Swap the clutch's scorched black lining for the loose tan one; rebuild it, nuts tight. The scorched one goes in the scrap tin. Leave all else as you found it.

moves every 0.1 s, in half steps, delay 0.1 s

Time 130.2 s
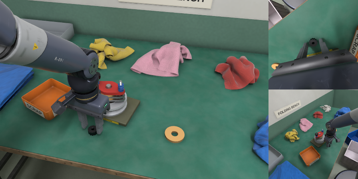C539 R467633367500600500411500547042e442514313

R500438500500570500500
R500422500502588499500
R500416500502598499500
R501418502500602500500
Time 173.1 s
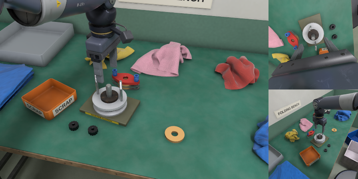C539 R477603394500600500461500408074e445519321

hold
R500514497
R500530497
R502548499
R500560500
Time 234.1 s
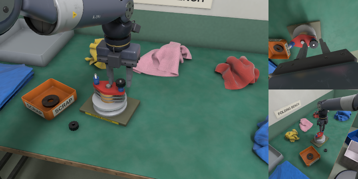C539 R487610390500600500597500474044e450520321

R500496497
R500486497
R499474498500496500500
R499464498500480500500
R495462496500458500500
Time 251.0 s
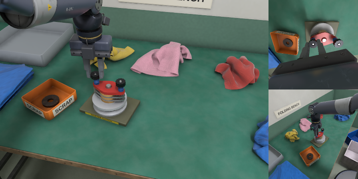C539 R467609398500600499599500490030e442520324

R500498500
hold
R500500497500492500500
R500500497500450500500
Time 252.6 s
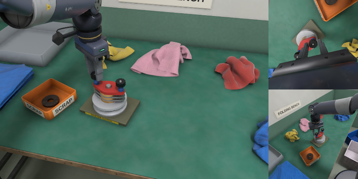C539 R468609398500600500420500559036e442520324

R499498498498380501500
R500498497500380500500
R500500497500382500500
R500500497500382500500
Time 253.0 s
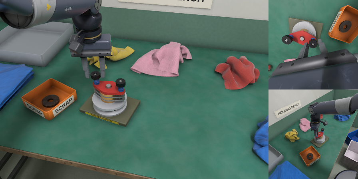C539 R467609398500600500403500474036e442520324

R500498500498382501500
R500498500498380501500
R500500497500382500500
R500498497500382500500
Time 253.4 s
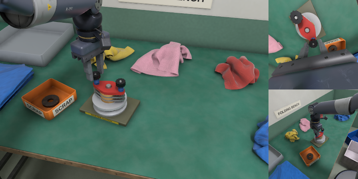C539 R467609398500600500459500409036e442520324

R500498497500388500464
R500498500500430500500
hold
R500498500
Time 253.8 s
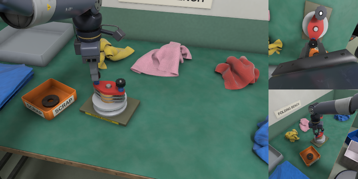C539 R467609398500600500512500401028e442520324

R500498500500508500500
R500498500502550499500
R500498500502596499500
R500498500502618499500
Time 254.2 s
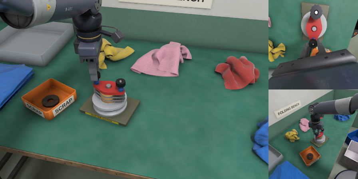C539 R467609398500600500476500403028e442520324

R500498500502620499500
R500498500502618499500
R500498500502620499500
R499498498502618499500
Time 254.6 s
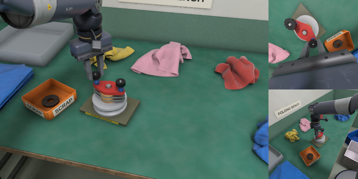C539 R468609398500600499409499458028e442520324

R499498498502618499500
R499498498502618499500
R499498498502620499500
R499498498500620497500
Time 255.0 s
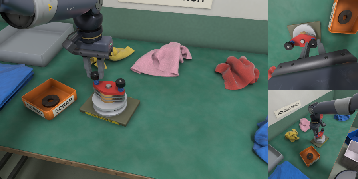C539 R468609398499600500410499544028e442520324

R499498498500620497500
R499498498502620499500
R499498498502620499500
R499498498502622499500
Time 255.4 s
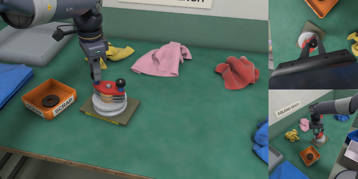C539 R468609398500600500478500598028e442520324

R497498500502620499500
R497498500502620499500
R497498500502620499500
R498498501502620499500
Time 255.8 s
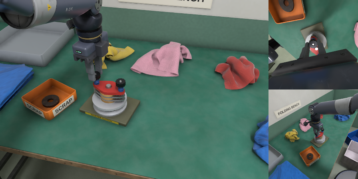C539 R468609398500600500564500577028e442520324

R498498501502618499500
R498498501502620499500
R498498501502610499500
R498498501503570498500
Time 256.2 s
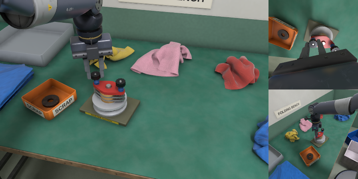C539 R468609398499600499600501502028e442520324

R500498500503526498500
R500498500502504499500
hold
R498498501502500499510
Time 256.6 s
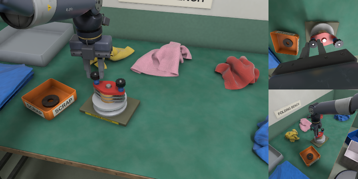C539 R468609398500600500600500490028e442520324

R498498501502500499508
R500500500500498500500
R500500497
R500498497500492500500
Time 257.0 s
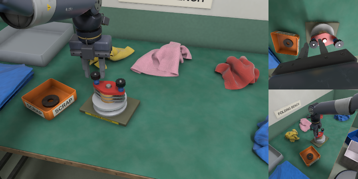C539 R467609398500600500600500491036e442520324

R500498497500452500500
R500498497500410500500
R500500497500390500500
R500500497500386500500
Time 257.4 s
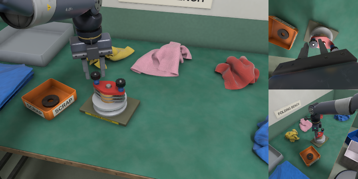C539 R467609398500600500589500545036e442520324

R500498500500386500500
R500498500500384500500
R500498497498384501500
R500498497498386501500
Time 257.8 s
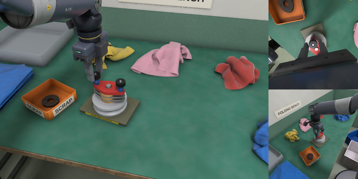C539 R467609398500600500524500597036e442520324

R502498499500386500500
R499500498500386500500
R499500498500384500500
R500498497500388500500
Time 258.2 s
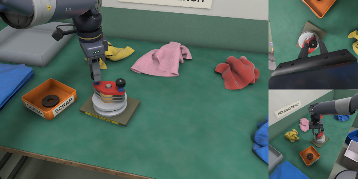C539 R467609398500600500442500582036e442520324

R500498497500386500500
R500498497498386501500
R500498500498386501500
R500500500500386500500
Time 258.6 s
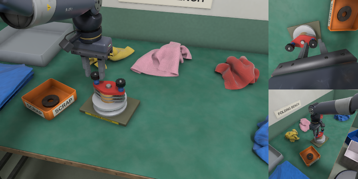C539 R467609398500600500400500510036e442520324

R500500497500386500500
R500498497500386500500
R502498499500386500500
R500498500500384500500
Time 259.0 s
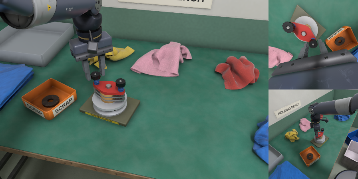C539 R468609398500600500427500432036e442520324

R499498498500384500500
R500498497500386500500
R500500497500386500500
R500500497500388500500
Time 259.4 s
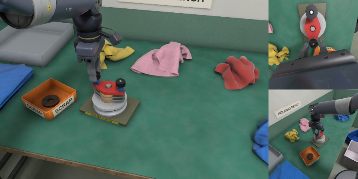C539 R468609398500600500504500400036e442520324

R499498498500384500500
R500498500500392500464
R502498499500434500500
R500500497500476500500
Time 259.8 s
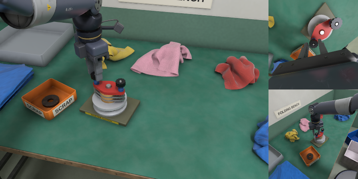C539 R468609398500600500568500427029e442520324

hold
hold
hold
R499498498500548500500
R499498498500596500500
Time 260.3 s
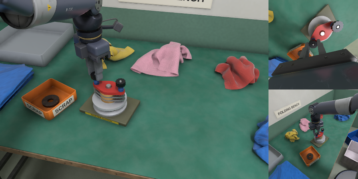C539 R468609398500600500567500426028e442520324

R499498498502614499500
R500498500502614499500
R500498500500616500500
R500498500500614500500
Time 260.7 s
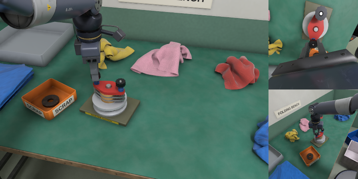C539 R468609398500600500489500401028e442520324

R500498500502614499500
R500498500502616499500
R500498500502614499500
R500498500502614499500
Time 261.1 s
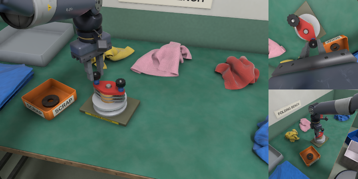C539 R468609398500600500418499443028e442520324

R500498500502614499500
R500498500502616499500
R500500500502614499500
R500500500500614497500
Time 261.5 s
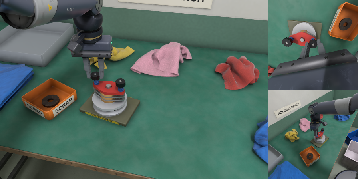C539 R468609398499600500403499525028e442520324

R500500500500614497500
R500498500500614497500
R500498500500616497500
R500498500502616499500
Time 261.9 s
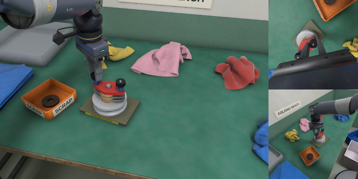C539 R468609398499600500456500590028e442520324

R500498500502614499500
R500498500502614499500
R500500500502614499500
R500500500502612499500
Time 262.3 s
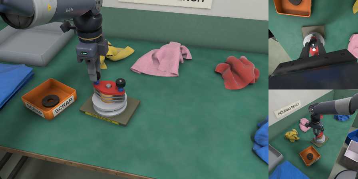C539 R468609398500600500540500592028e442520324

R500500500502612499500
R500500500502614499500
R500500500502616499500
R500500500500608497500
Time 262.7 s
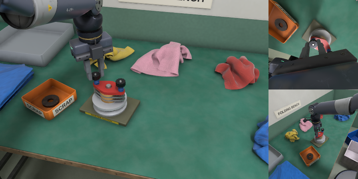C539 R468609398499600500595501531028e442520324

R500500500500568497500
R500498500502524499500
hold
hold
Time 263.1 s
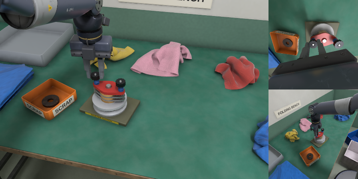C539 R468609398499600500600501490028e442520324

R500498500502498499510
R500498500502498499508
hold
R500500497
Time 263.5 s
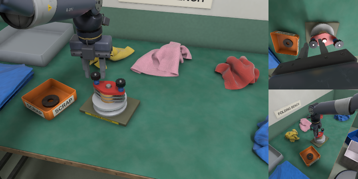C539 R467609398500600500600500491036e442520324

R500500497500492500500
R500498497500452500500
R499498498500406500500
R499498498500386500500
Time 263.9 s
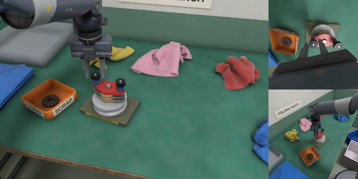C539 R468609398500600500599500516036e442520324

R500500497500382500500
R500500497500380500500
R500498497498382501500
R500498500498382501500
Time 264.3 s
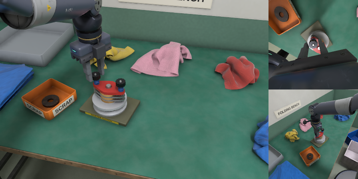C539 R467609398500600500550500586036e442520324

R500498500500380500500
R500500497500382500500
R500498497500380500500
R500498497500380500500
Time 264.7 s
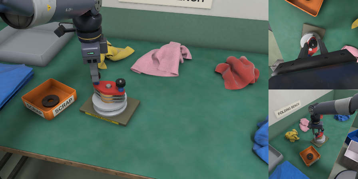C539 R467609398500600500465500594036e442520324

R500498497500380500500
R500500497498380501500
R500500500498382501500
R500498500500380500500
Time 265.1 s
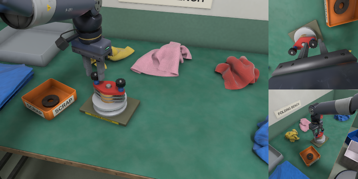C539 R467609398500600500405500531036e442520324

R499498498500382500500
R500498497500382500500
R502500499500380500500
R500498497500382500500
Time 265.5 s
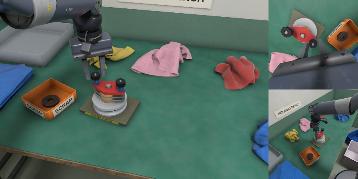C539 R468609398500600500416500445036e442520324

R499498498500380500500
R499498498500378500500
R502500499500382500500
R500500497500382500500
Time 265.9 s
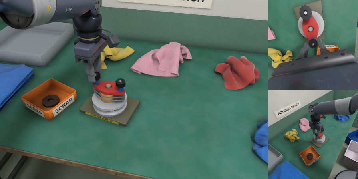C539 R467609398500600500491500400036e442520324

R500498497500382500500
R499498498500380500500
R500498500500390500464
R500498500500430500500
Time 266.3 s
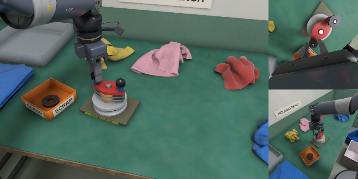C539 R467609398500600500571500429036e442520324

hold
hold
hold
hold
R499498498500550500500
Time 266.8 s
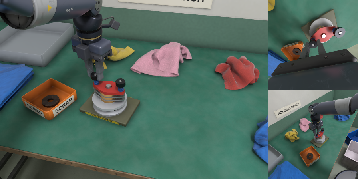C539 R468609398500600500584500446028e442520324

R499498498500600500500
R499500498502620499500
R499500498502620499500
R499500498500618500500
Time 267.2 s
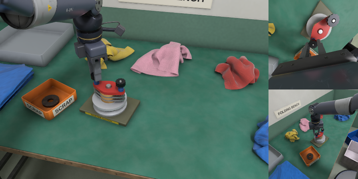C539 R468609398500600500529500404028e442520324

R499500498500618500500
R500500500502620499500
R500500500502618499500
R500500500502620499500
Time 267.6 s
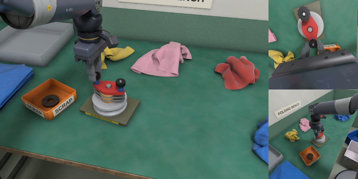C539 R468609398500600500444500417028e442520324

R500500500502620499500
R500500500502620499500
R500500500502620499500
R500500500502620499500
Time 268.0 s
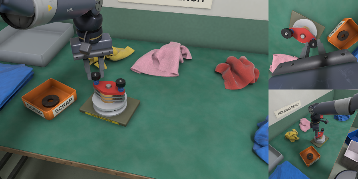C539 R468609398499600499400499491028e442520324

R500500500502620499500
R500500500500618497500
R500500500500618497500
R500500500500620497500
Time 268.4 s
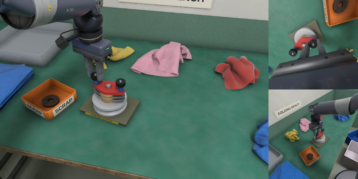C539 R468610398499600500431500572028e442520324

R500500500502620499500
R500500500502618499500
R500500500502620499500
R500500500502622499500
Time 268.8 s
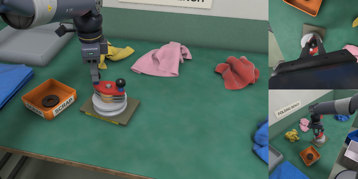C539 R468610398500600500511500599028e442520324

R500500500502622499500
R500500500502620499500
R500500500502620499500
R499500498502620499500
